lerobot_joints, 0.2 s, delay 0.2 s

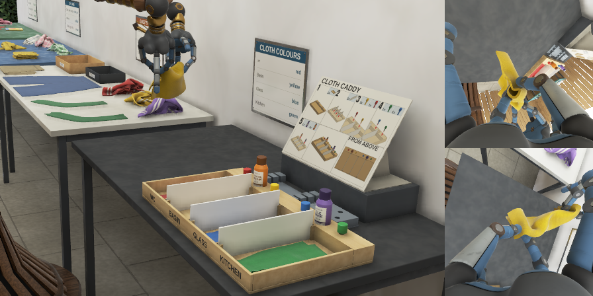R joints -62 88 101 124 -60 -100 -40, 606 -81 1141, 18 44 -88, 93 -37 0, 1, tips 0 -4 176, 141 0 160, 1 16 178, -139 0 161. L joints 17 109 -142 76 3 48 -16, 759 9 1119, -15 -61 -77, 97 -24 0, 0, tips 0 4 175, 140 0 161, 0 -15 178, -139 0 161. Torso joints 500. Base. Camera -271 -2202 1521, 46 84 -29, 88 -48 3
{"right_j1.pos": -62.4, "right_j2.pos": 88.0, "right_j3.pos": 100.9, "right_j4.pos": 123.9, "right_j5.pos": -60.5, "right_j6.pos": -100.3, "right_j7.pos": -40.0, "right_grip.pos": 0, "right_thumb_x.pos": 0.0, "right_thumb_y.pos": -4.2, "right_thumb_z.pos": 175.7, "right_index_x.pos": 140.5, "right_index_y.pos": -0.3, "right_index_z.pos": 160.3, "right_middle_x.pos": 0.8, "right_middle_y.pos": 15.9, "right_middle_z.pos": 178.1, "right_ring_x.pos": -138.9, "right_ring_y.pos": 0.0, "right_ring_z.pos": 161.1, "left_j1.pos": 16.9, "left_j2.pos": 108.5, "left_j3.pos": -142.1, "left_j4.pos": 75.7, "left_j5.pos": 3.1, "left_j6.pos": 47.6, "left_j7.pos": -15.9, "left_grip.pos": 0, "left_thumb_x.pos": 0.0, "left_thumb_y.pos": 4.0, "left_thumb_z.pos": 174.8, "left_index_x.pos": 139.8, "left_index_y.pos": 0.3, "left_index_z.pos": 160.6, "left_middle_x.pos": -0.4, "left_middle_y.pos": -15.2, "left_middle_z.pos": 178.4, "left_ring_x.pos": -138.7, "left_ring_y.pos": -0.3, "left_ring_z.pos": 161.3, "t1.pos": 500.5, "forward.pos": 0.0, "left.pos": 0.0, "turn_left.pos": 0.0}

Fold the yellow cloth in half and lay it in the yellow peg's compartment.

{"right_j1.pos": -60.2, "right_j2.pos": 88.3, "right_j3.pos": 106.6, "right_j4.pos": 125.0, "right_j5.pos": -52.5, "right_j6.pos": -101.3, "right_j7.pos": -42.1, "right_grip.pos": 0, "right_thumb_x.pos": 0.0, "right_thumb_y.pos": 3.4, "right_thumb_z.pos": 170.8, "right_index_x.pos": 140.1, "right_index_y.pos": -0.3, "right_index_z.pos": 159.9, "right_middle_x.pos": 0.0, "right_middle_y.pos": 6.1, "right_middle_z.pos": 173.1, "right_ring_x.pos": -140.0, "right_ring_y.pos": 0.0, "right_ring_z.pos": 160.1, "left_j1.pos": 15.0, "left_j2.pos": 109.5, "left_j3.pos": -139.1, "left_j4.pos": 72.3, "left_j5.pos": -9.5, "left_j6.pos": 53.5, "left_j7.pos": -10.0, "left_grip.pos": 0, "left_thumb_x.pos": 0.0, "left_thumb_y.pos": -2.8, "left_thumb_z.pos": 170.0, "left_index_x.pos": 140.6, "left_index_y.pos": 0.3, "left_index_z.pos": 160.0, "left_middle_x.pos": 0.1, "left_middle_y.pos": -1.6, "left_middle_z.pos": 171.2, "left_ring_x.pos": -140.0, "left_ring_y.pos": -0.3, "left_ring_z.pos": 160.1, "t1.pos": 500.7, "forward.pos": 0.0, "left.pos": 0.0, "turn_left.pos": 0.0}
